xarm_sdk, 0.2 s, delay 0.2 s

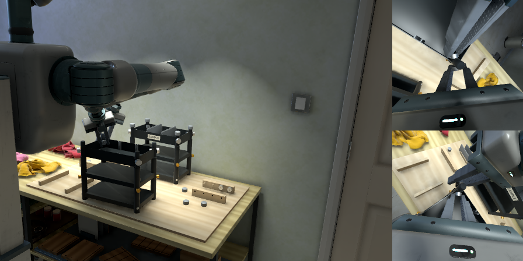R 552 139 1030, 50 24 -83, 73 -64 25, 19. L 586 189 1009, -25 22 -94, -70 63 33, 29. Base. Camera -626 -879 1511, 87 41 -26, 44 -90 5
right.set_servo_cartesian([551.9, 139.0, 1029.6, 163.2, -29.7, 57.5])
right.set_gripper_position(125)
left.set_servo_cartesian([585.6, 188.9, 1008.6, 160.5, -0.1, -131.6])
left.set_gripper_position(195)
base.move(0.0, 0.0, 0.0)

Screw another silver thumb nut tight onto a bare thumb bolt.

right.set_servo_cartesian([552.7, 137.5, 1029.2, 163.1, -29.7, 57.2])
right.set_gripper_position(0)
left.set_servo_cartesian([593.4, 181.3, 1026.2, 159.7, -0.2, -131.7])
left.set_gripper_position(192)
